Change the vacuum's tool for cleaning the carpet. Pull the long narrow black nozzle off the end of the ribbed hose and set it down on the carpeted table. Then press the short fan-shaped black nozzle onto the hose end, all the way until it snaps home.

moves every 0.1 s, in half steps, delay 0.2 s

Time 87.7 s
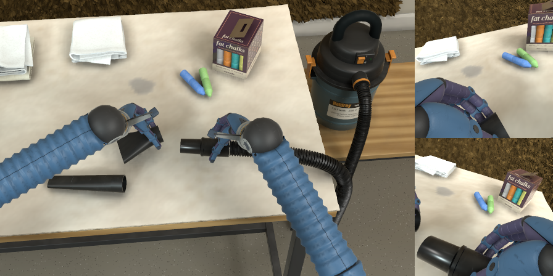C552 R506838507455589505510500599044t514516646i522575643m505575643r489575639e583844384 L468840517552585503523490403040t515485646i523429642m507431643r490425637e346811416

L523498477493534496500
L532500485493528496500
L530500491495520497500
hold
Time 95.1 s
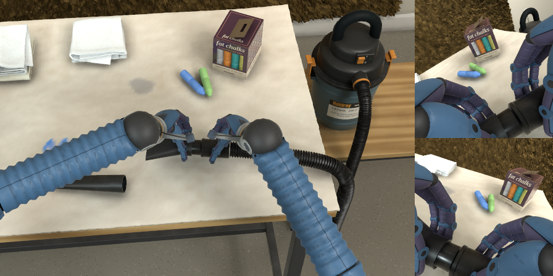C552 R506841507455589504510501599044t513517646i522576643m505576643r489576638e583845384 L487841509534594503494506400040t512485645i523429642m506430643r490424638e362800417

R498526499t501536497r500494499 L498526496
R499518497 L498518496
L497508498
R499498497
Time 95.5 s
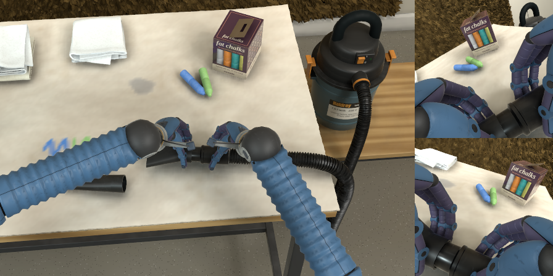C552 R505848508455589504510501599044t513517646i522576643m505576643r489576638e583847382 L487847509534594503494506400040t511485645i523429642m505430643r490424638e361803417

Rt500536497 L497498498
hold
hold
hold
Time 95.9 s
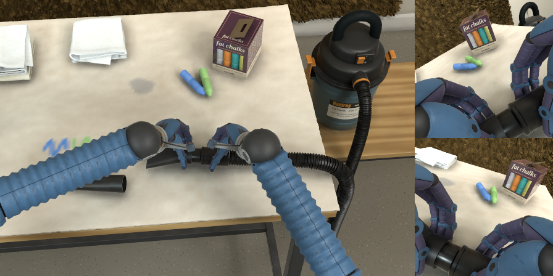C552 R506848507455589504511500599044t513517646i522576643m505576643r489576638e583848382 L487848509534594503494506400040t511485645i523429642m505430643r490424638e362803417

Rt499535496
Lt500463498i498524492
hold
L498496499
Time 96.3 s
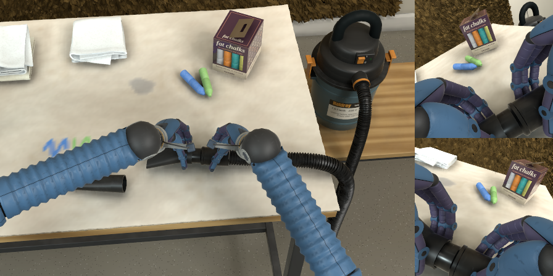C552 R506848507455589504511500599044t513517646i522576643m505576643r489576638e583848382 L487848509534594503494506400040t511485645i523429642m505430643r490424638e362803417

hold
hold
Rt499525499i499482496m500491497r501495499 L498498496t500474499i499517495m501510496r500504499
Rt500507500i500495499m500497499r500499500 Lt500493500i500505499m500503499r500501500
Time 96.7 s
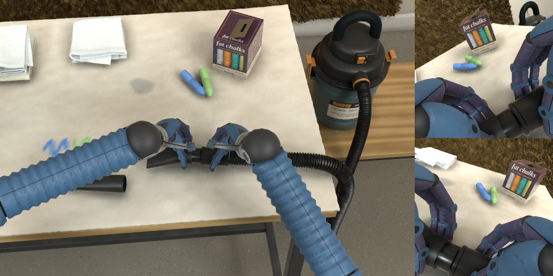C552 R506848507455589505511500599045t513517645i522576643m505576643r489576638e583848382 L487848510534594503494505400040t510484645i523429642m505430643r490424638e362803417

Rt500499500i500501500m500501500r500501500 Lt500501500i500499500m500499500r500499500
hold
Rm500501500r500501500 Lm500499500r500499500
Rt500501500i500501500r500501500 Lt500499500i500499500r500499500
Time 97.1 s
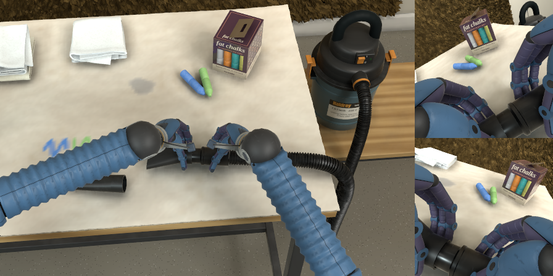C552 R506848507455589505510500599050t513513645i522578643m505578643r489578638e583847382 L487848509534594503494505400045t511487645i523427642m505428644r490423638e362803417

Rt499498500i500503500m500503500r500503500 Lt500502500i500497500m500497500r500496500
Rt500491499i500506499m500505499r500506499 Lt501508499i500493500m500492499r500493500
Rt501488498r500504499 Lt503511499i500493500
Rt502488497i501501499m501501499r500501499 L498496499t504510498i500497500m500496499r500498500
R497492498t501494498i501498500m501498500r500498500 L497490498t504506498
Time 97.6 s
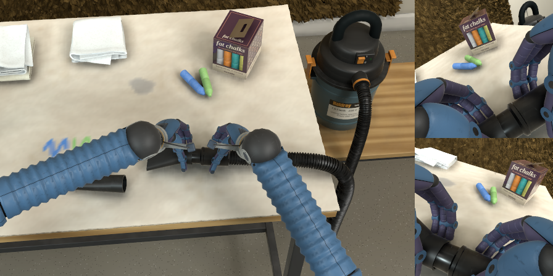C552 R506848507455589505510500599063t513506644i522583642m505582642r489583638e583848382 L487848509534594503494505400059t512494644i523421642m506421643r490416638e362803417

R501474496t501500500i501497500 L495474497t501500500r500502500
R506452494t500498500i500502501m500503500r500503500 L491454496t500501500i500497500m500496500r500498500
R513432492t500494499i500507500m500507500r500508500 L483432493t500505499i500493500m500493500r500494500e498470499
R519420486t500491498i500510500m500510500r500511500 L474418488t500509498i500490500m500490500r500490500e486460496
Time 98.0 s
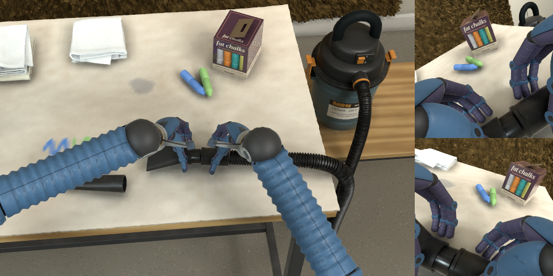C552 R506844507455589505510500599066t515501643i523582642m506581642r489582637e583846382 L487844509534594503494505400064t515499643i523420643m506420643r490417638e361801417

R528412473t500490501i500510500m500510500r500510500 L465414477t500510500i500489500m500489500r500489499e473464494
R534412463t500492502i500506500 L460414466t500510501r500493499e468462494
R535424458 L456422461r500498500
R532432459t500498500 L459430464
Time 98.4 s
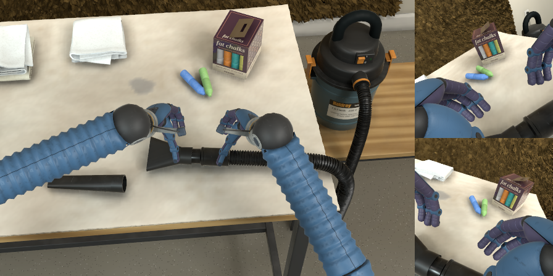C552 R512827503455589505510500599088t515490644i523593642m506593642r489594637e587839382 L480827505534594503494505400087t515509643i523407643m506407643r490404637e353792416

R525450466 L467452471t500500501
R520462477 L477462480
R510478488 L488478490
hold
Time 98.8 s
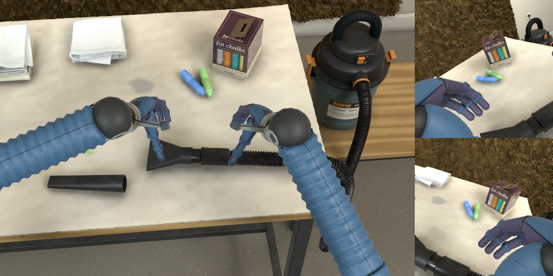C552 R518817496455589505510500599091t515488644i523594642m506594642r489595637e590835378 L474817500534594503494506400091t515512644i523406643m506406643r490405638e346787414

hold
hold
hold
hold
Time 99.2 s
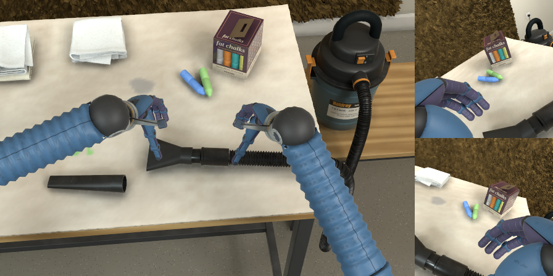C552 R519816495455589505510500599091t515488644i523594642m506594642r489595637e591834378 L473815499534594503494505400091t515512644i523406643m506406643r490405638e345786414

hold
hold
R497496498
hold
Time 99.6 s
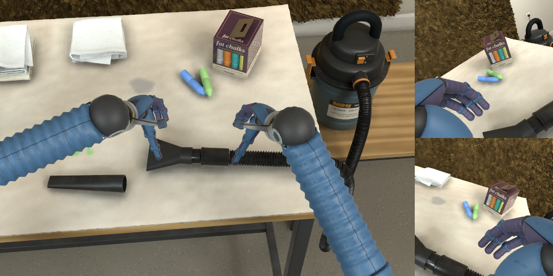C552 R519815495455589505510500599091t515488644i523594642m506594642r489595637e591834378 L473815499534594503494505400091t515512644i523406643m506406643r490405638e345786414

L498496496
hold
hold
hold
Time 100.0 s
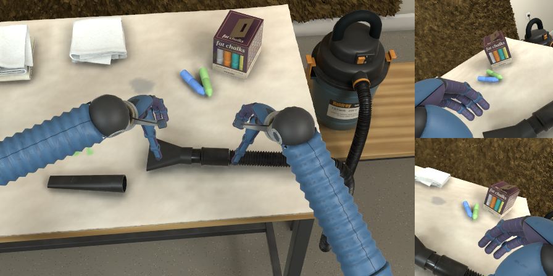C552 R519816495455589505510500599091t515488644i523594642m506594642r489595637e591834378 L473815499534594503494505400091t515512644i523406643m506406643r490405638e345786414

done
